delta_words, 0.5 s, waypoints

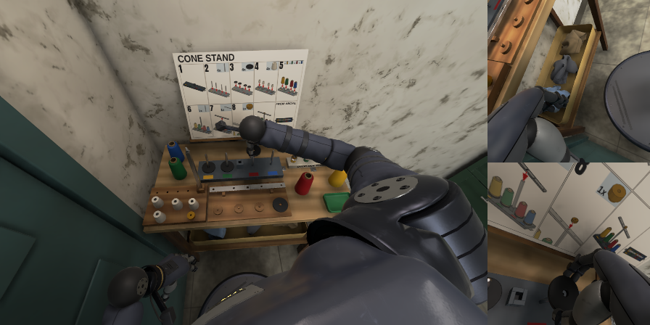R 38 532 481, 1 100 0, 27 0 96, 49, tips 15 14 124, 24 78 125, 6 78 125, -10 43 55, -22 42 51. L -199 682 56, -14 96 -24, -58 -28 -77, 96, tips 15 12 123, 21 -106 124, 4 -106 125, -13 -107 122, -28 -104 102. Base. Head -33 52. Camera 660, 0 79 61, 100 0 0

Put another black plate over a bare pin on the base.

R down 36 close 15t501515498i499493499m500492498r500499500l500500500 L right 0 B500500500 E501500
